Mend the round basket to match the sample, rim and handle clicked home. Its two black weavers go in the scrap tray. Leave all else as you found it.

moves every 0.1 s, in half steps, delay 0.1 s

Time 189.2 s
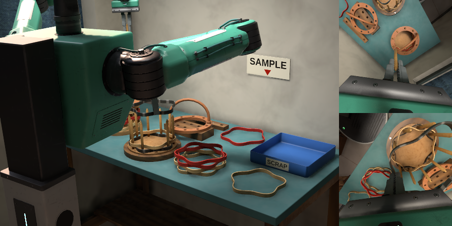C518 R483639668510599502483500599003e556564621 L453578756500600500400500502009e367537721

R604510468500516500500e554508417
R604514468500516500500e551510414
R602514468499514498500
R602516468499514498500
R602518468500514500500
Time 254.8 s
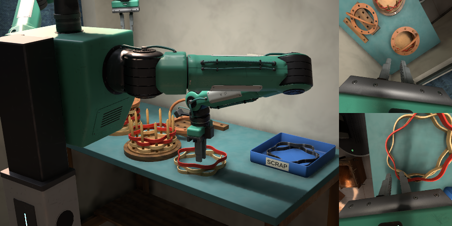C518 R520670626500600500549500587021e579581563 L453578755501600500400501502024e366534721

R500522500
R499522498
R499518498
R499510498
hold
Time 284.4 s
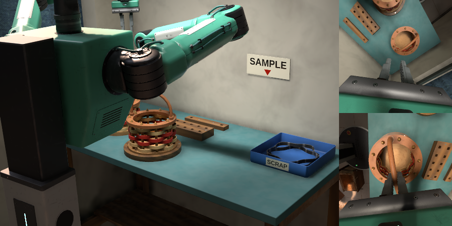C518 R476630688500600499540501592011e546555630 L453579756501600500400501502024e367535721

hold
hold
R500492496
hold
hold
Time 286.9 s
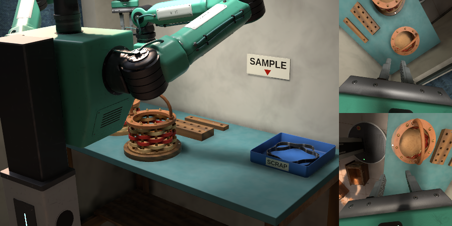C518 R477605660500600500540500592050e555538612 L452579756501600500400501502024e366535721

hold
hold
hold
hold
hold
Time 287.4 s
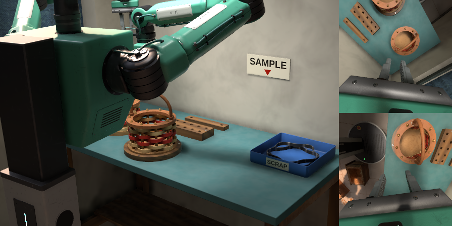C518 R477605660500600500540500592050e555538612 L453579756501600500400501502024e366535721

hold
hold
hold
hold
hold
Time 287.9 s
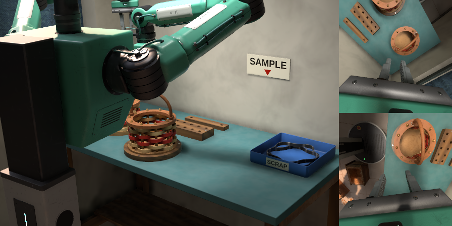C518 R477605660500600500540500592050e555538612 L453579756501600500400501502024e366535721

done
